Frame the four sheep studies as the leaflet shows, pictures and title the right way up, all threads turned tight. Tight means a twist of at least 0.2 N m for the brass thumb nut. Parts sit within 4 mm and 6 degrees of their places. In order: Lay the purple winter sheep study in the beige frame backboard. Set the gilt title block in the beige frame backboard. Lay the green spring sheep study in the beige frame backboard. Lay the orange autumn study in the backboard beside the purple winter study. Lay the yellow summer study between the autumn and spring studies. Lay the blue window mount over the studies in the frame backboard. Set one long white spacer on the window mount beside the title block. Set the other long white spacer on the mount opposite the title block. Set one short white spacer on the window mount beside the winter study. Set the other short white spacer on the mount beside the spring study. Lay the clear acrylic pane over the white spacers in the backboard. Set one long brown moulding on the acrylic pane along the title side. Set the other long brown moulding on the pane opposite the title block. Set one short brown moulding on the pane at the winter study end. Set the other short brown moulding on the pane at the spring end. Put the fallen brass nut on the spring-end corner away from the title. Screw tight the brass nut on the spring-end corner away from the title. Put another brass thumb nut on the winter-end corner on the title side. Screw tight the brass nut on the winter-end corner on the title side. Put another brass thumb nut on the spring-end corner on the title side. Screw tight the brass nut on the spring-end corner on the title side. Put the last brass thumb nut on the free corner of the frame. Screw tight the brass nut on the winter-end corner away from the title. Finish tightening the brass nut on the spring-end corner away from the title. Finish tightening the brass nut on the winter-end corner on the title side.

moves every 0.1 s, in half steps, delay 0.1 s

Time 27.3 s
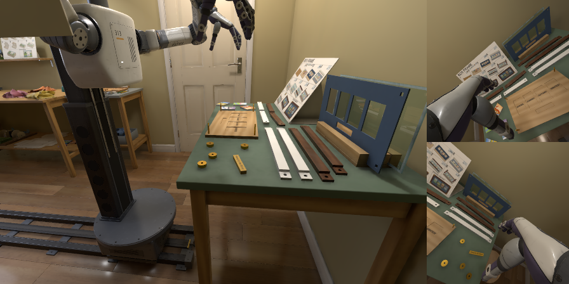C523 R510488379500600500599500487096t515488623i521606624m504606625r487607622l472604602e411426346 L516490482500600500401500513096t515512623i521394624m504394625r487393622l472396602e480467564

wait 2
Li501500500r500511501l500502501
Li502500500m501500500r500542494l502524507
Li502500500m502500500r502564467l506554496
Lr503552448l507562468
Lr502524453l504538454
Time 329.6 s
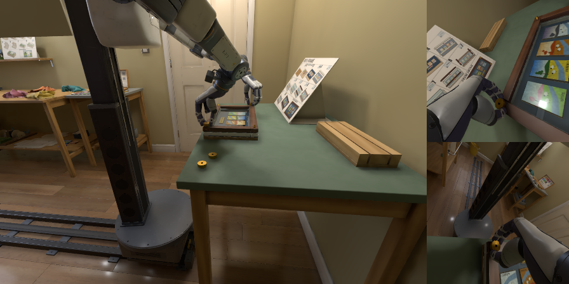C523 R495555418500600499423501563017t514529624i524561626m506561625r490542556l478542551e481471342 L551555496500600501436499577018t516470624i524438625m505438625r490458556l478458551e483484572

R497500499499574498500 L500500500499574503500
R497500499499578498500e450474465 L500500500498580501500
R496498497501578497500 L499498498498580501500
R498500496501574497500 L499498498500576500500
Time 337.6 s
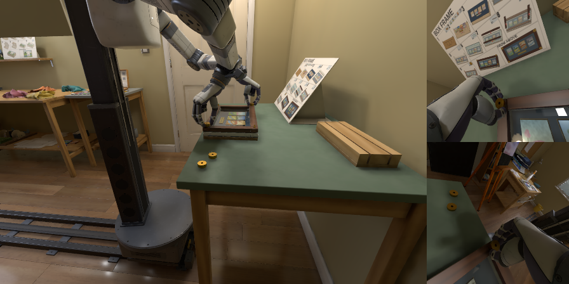C523 R495555418500600499406500467018t516529624i524563625m505561625r490540558l479541553e499475361 L551555496499600501401499485018t516470624i523436625m506438625r490460559l479460553e478502557

R497498499502604499500t500521493r500501498l500501499 L500500500497606499500i499509498e507436566
R497500499502592499500 L499500498498594501500t499482494r499499499l500499499e525428548
R498500501502584499500 L499500498498586501500
R498498501502576499500i499490497r499501499l500500499 L500500500496576502500
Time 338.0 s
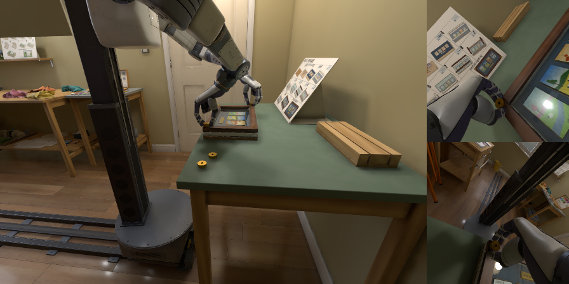C523 R495555418500600499408501539018t515529624i523562625m505561625r490542556l478542551e488473348 L551555496500600502417499556018t516470624i524437625m506437625r490459557l478459551e480489571

R497498499502570499500e451482458 L501500502498570501500r500498499
R498500501502566499500 L501500502500566500500
R498500501500568500500 L500500500500568500500t500484495i499507498m500509497
R498498501500572500500 L500500500499574503500t500483495
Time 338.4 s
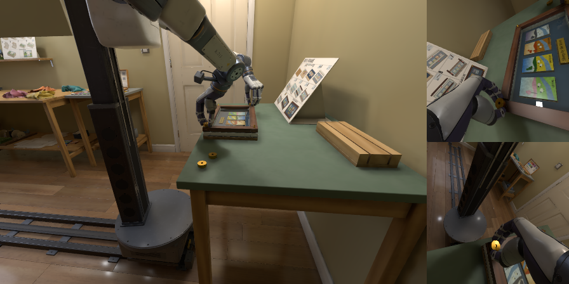C523 R495555418500600499440500580017t514529624i524562625m505562625r490542556l478542551e477471340 L551555496500600501455499589018t515470624i524437625m506437625r490457556l478458551e486479572

R498498501501576497500 L500500500499578503500t500482494i498508497
R497500499501574497500t504521493r500501500 L500500500498576501500m500510496
R497500499501570497500 L500500500498572501500
R496500502499568498500 L500500500500570500500t500484495m501509497
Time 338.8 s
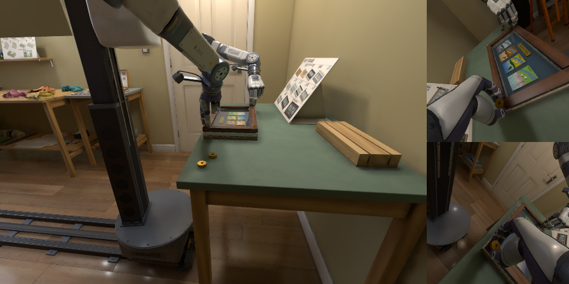C523 R495555418500600499492501600017t514530624i524562625m505562625r490543556l478542551e467467333 L551555496500600500509500600018t515470624i523437625m505437625r490457556l478458551e492482563

R496500502500566500500e452508486 L499500498500568500500t499488496i500506498m501507497
R496498502502564499500e443522489 L499500498500566500500
R496500502499564498500 L498500501502564499500t499486496
R496500502499566498500 L498500501502566499500t500483495i499506498m499507497
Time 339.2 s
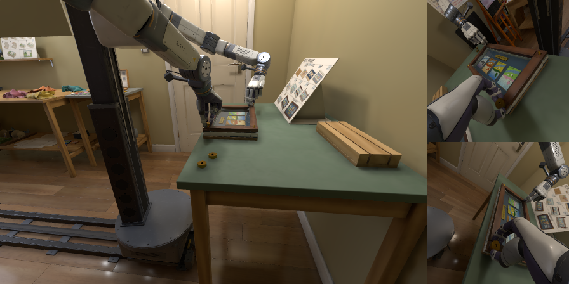C523 R495555417499600500540501592017t514530624i524562625m505562625r490543556l478542551e457468330 L551555496500600499556501583018t515471624i524437625m507438625r490457556l478458551e499481550

R496500502499570498500 L500498500503572501500t500481494i498507498m499508497
R496500502499578498500 L500498500501578502500
R496498502499586498500 L500500500500584500500t501481494m500509496
R497498504498598496500 L498500501502596499500
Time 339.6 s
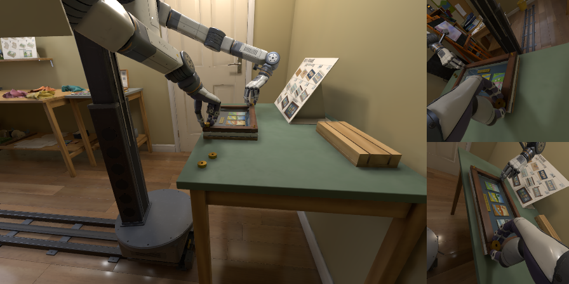C523 R495555417499600500582501558017t514530624i524562625m505562625r490543556l478542551e448475331 L551555496499600499591501542018t515470624i523437625m506437625r490457556l478458551e505479532

R499498503498606496500 L498498501502588499500
R499498503499610498500t505520493i497489496 L500498500503550501500
R499498503497610499500e462624601
R499498503497610499500
